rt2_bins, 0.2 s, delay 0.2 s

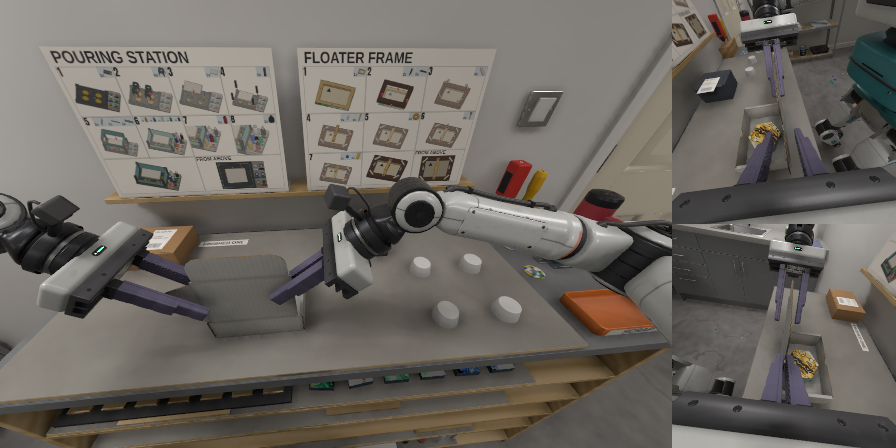R 414 27 973, 10 76 -64, 99 -13 1, 6. L 427 150 970, -10 -76 -64, -99 13 0, 38. Base. Head -12 35. Camera 156 -18 1290, 80 -16 -58, -20 -98 0

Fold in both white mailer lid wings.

0 128 128 128 128 128 128 255 129 153 129 128 128 128 178 128 128 128 128 128
